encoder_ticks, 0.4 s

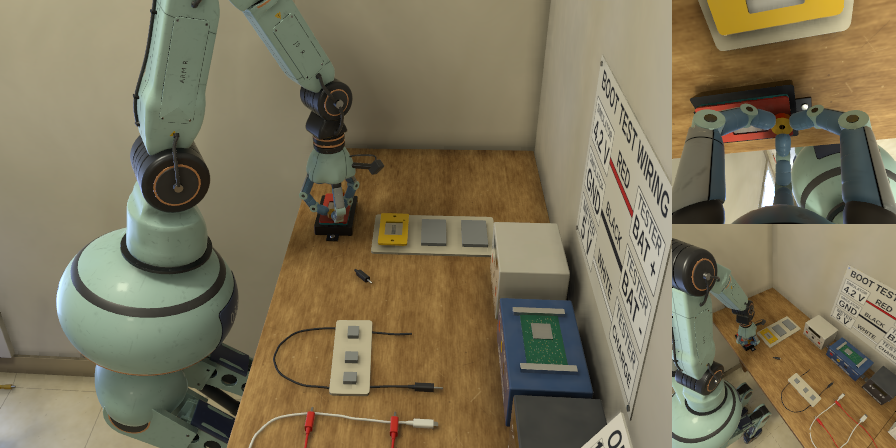R joints -25 -1 142 -10 28 166, 234 118 38, 1 1 -100, -67 -74 -1, 19, tips 0 -19 132, 14 8 132, -15 8 133. Torso joints 165. Camera 324 -1143 811, -6 85 -53, 100 4 -4
1763,2035,3669,1938,2371,3932,19,0,-19,132,14,8,132,-15,8,133,165

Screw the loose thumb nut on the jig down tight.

1764,2036,3670,1939,2368,3879,21,0,-21,132,16,9,132,-18,9,133,165
